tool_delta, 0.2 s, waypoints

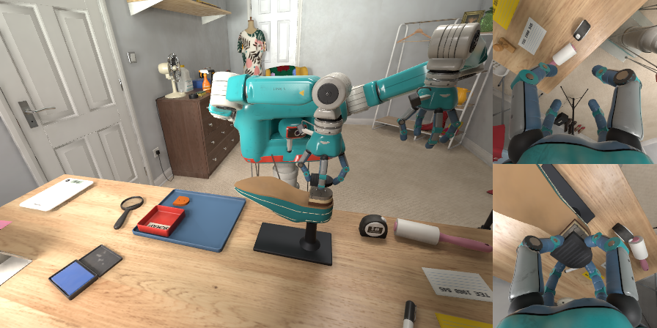R 173 309 504, -1 100 0, 96 1 -29, 47, tips 0 -30 122, 28 0 122, 0 31 123, -29 0 123. L 436 231 557, 1 100 0, -96 1 29, 70, tips 0 41 123, 42 0 123, 0 -42 123, -42 0 123. Base. Camera 543, -2 46 89, 100 5 0

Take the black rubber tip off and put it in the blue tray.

R512443499500500500485t500525488i467500482m500466482r534500481 L500500500500500500499t500501500i500500499m500500499r500500499 B500500500
